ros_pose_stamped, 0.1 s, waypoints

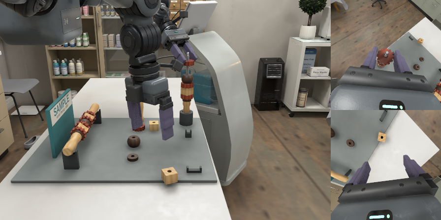R 358 -387 185, 9 0 -100, 71 -70 7, 94. L 476 33 263, 49 -57 -66, -76 -65 0, 47. Camera 384 -1022 476, 1 93 -36, 100 -1 0
right_pose: {position: {x: 0.3582, y: -0.3865, z: 0.1850}, orientation: {x: 0.921, y: 0.386, z: 0.043, w: 0.017}}
right_gripper: {position: 0.0940}
left_pose: {position: {x: 0.4762, y: 0.0330, z: 0.2628}, orientation: {x: 0.827, y: -0.383, z: 0.373, w: 0.172}}
left_gripper: {position: 0.0469}

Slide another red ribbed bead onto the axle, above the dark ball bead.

right_pose: {position: {x: 0.3582, y: -0.3868, z: 0.1848}, orientation: {x: 0.921, y: 0.386, z: 0.043, w: 0.017}}
left_pose: {position: {x: 0.4765, y: 0.0330, z: 0.2315}, orientation: {x: 0.825, y: -0.386, z: 0.373, w: 0.174}}
left_gripper: {position: 0.0369}
